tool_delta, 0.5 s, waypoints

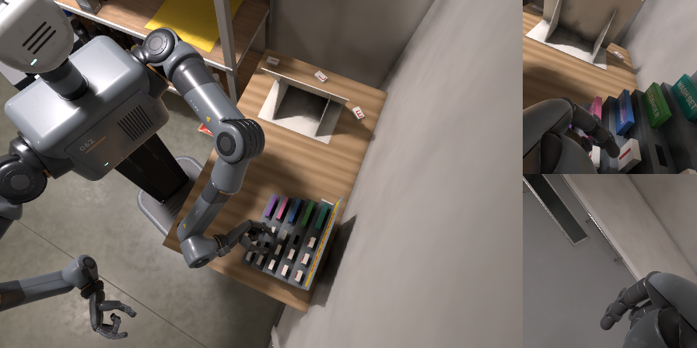R -395 1030 -130, 93 21 -29, -26 -14 -95, 23, tips 16 19 123, 26 74 125, 6 44 75, -13 40 67. L 16 997 107, 82 48 -31, -21 -25 -95, 21, tips 15 -21 124, 26 -71 125, 6 -44 66, -13 -42 59. Base. Camera 1145, 0 95 31, 100 0 0

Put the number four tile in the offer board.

R500500500500500500501t500500500i500500500m500500500r500500500 L521454493514523439520t501512500i501487500m500500509r500501507 B500500500
